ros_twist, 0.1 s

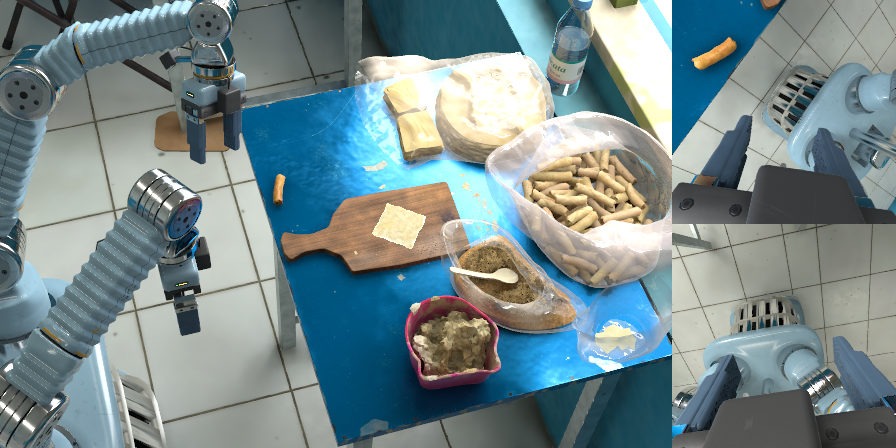R 356 -139 913, 0 0 -100, 0 -100 0, 94. L 463 146 872, -14 -39 -91, -84 -44 32, 62. Camera 322 -993 2286, 17 55 -82, 96 -28 1

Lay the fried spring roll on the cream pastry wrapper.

right_twist: {linear: {x: 0.000, y: 0.000, z: 0.000}, angular: {x: 0.00, y: 0.00, z: 0.00}}
right_gripper: {position: 0.094}
left_twist: {linear: {x: 0.077, y: -0.021, z: -0.017}, angular: {x: -0.32, y: -0.15, z: -0.62}}
left_gripper: {position: 0.058}
